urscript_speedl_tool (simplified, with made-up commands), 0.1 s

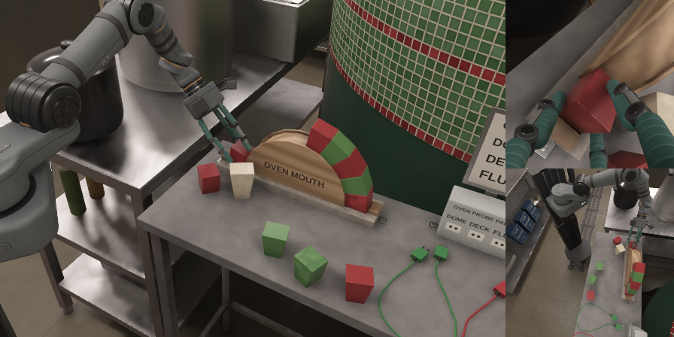R -17 758 1052, 58 74 -33, 64 -67 -37, 58. Base. Camera 819, 2 62 79, 100 -3 0

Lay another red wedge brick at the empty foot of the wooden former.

speedl(in_tool([0.001, -0.008, 0.005, 0.00, 0.00, 0.00]), a=5)
rq_move(163)
set_base([0.000, 0.000, 0.00])
